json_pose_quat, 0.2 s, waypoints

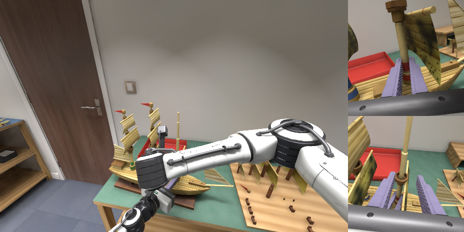R 575 -92 278, 78 -36 -51, -42 -91 0, 47. L 611 -95 132, 74 -66 -9, -67 -75 0, 15. Base. Camera 162 -13 624, 91 -14 -40, -15 -99 0
{"right": {"position": [0.575, -0.092, 0.278], "rotation": [0.106, 0.848, -0.188, 0.485], "gripper": 0.047}, "left": {"position": [0.611, -0.095, 0.132], "rotation": [0.240, 0.688, -0.263, 0.632], "gripper": 0.015}, "base": [0.000, 0.000, 0.000]}

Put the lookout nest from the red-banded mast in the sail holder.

{"right": {"position": [0.587, -0.086, 0.277], "rotation": [0.104, 0.848, -0.184, 0.487]}, "left": {"position": [0.611, -0.096, 0.132], "rotation": [0.239, 0.689, -0.263, 0.632], "gripper": 0.000}}
